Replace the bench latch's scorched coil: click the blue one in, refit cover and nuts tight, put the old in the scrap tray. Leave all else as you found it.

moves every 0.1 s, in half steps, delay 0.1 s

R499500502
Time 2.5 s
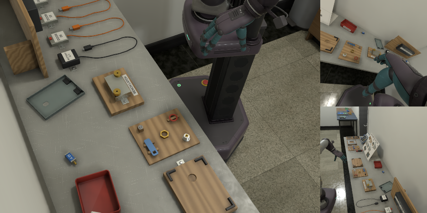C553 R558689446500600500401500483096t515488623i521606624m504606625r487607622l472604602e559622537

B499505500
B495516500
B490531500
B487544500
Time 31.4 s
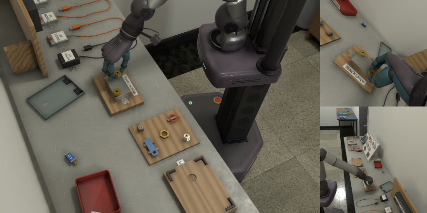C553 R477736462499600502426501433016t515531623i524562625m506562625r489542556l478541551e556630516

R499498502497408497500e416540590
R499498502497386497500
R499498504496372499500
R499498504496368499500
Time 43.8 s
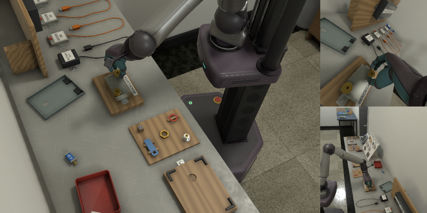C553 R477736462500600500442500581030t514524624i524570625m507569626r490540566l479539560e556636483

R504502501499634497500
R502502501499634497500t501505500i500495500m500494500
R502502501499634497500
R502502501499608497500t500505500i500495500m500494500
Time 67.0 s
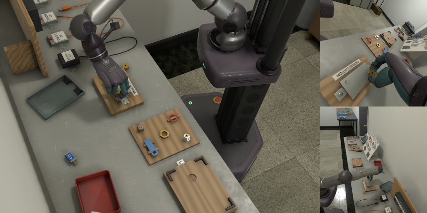C553 R478736442499600500582501443017t516530624i523562624m507563625r490543556l478542551e506663525

R501500503501366498500
R501498503501368498500t498510497i500497499m499494498
R501498503503398499500t499504499i500499500m500497499
R502498501503442499500t500499500i500501500m500501500
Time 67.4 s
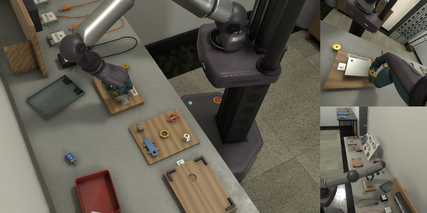C553 R478736442499600499598501519017t516530624i524562624m506563625r490543556l478542551e499673508

R501498503503508499500t500497500i500503500m501503500
R501500503501568498500t499496500i500504500m500504500
R500500504501610498500
R500498504500628500500m500503500r500499501l500499501
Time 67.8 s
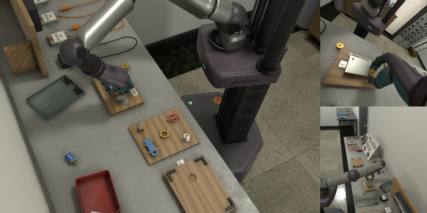C553 R478737441499600500599501511024t516527624i524566625m507566625r490543556l478542551e499673506

R501496503500634500500i500502500r501497503l500500503
R501496503498634499500t500499500m500502500r500498506l500499504
R501496503498634499500i500502500r500499504l501497504
R501496503498636499500i500501501r500500503l501498505
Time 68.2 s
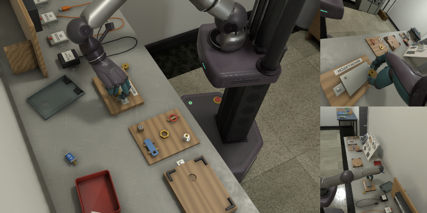C553 R478737442499600501578501437028t516526624i524568625m507569625r490540560l478541554e505664522

R503496503498636499500i500501501r500500502
R503498503498636499500r500500502
R501498503498634499500t500499501r500500502l500500502
R501500503497634501500r500500502
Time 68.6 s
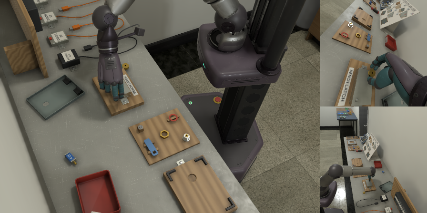C553 R478736442500600501519501402029t515525624i524569626m507569625r490540563l478539558e521649529

R500500504497620501500r500500502
R500498504499600502500r500500502l501500500
R499496502499582502500
R499494502499572502500e575474424
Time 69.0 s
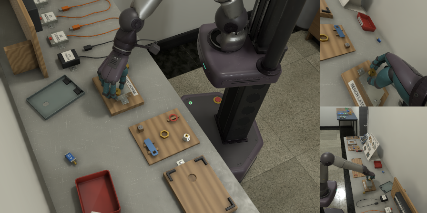C553 R478737442501600501444501417030t515524625i524569626m507569625r490540566l479539560e541635517

R502494501499568502500e565482433
R502494501499566502500
R502496501499566502500e550494438
R502496501499566502500
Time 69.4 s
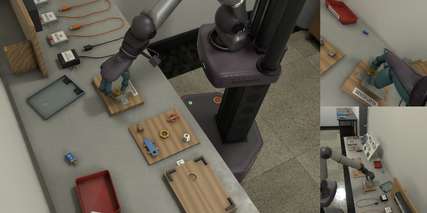C553 R478737442501600500415501447030t515524625i524569626m507569625r490540566l479539559e553631505

R501496503499576502500
R499496502499586502500
R499496502501598503500
R499496502502612501500
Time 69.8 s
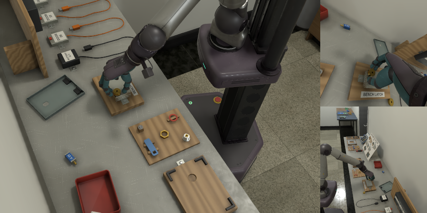C553 R478737442501600500401501490030t515524625i524569626m507569625r490540566l479539559e559632495

R499498502502624501500
R502500501500630500500
R504500501500632500500
R506500502500634500500
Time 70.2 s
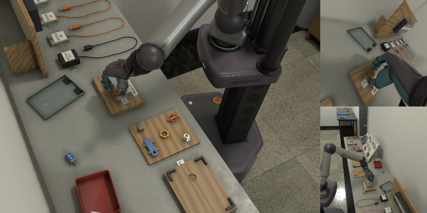C553 R478736442500600499419500559030t515524625i524569626m507569625r490540566l479539559e558636481

R506502500501634498500
R504502500501634498500
R504502500499634497500t500506500i500494500m500496501
R504502500499634497500
